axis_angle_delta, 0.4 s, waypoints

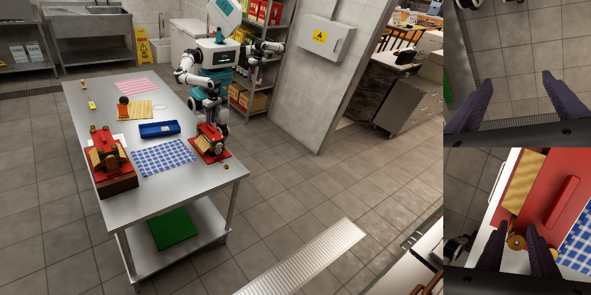R 584 -363 155, 0 0 -100, 29 -96 0, 31. L 373 125 266, 0 0 -100, -1 100 0, 80. Base. Camera 1657 -1065 1005, -62 47 -63, 53 84 10

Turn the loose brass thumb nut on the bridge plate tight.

right position: -3.8 -1.3 0.1; rotation: -0.23 -0.97 -0.03 0.2
left position: -0.1 0.0 0.0
base: 0.0 0.0 0.0
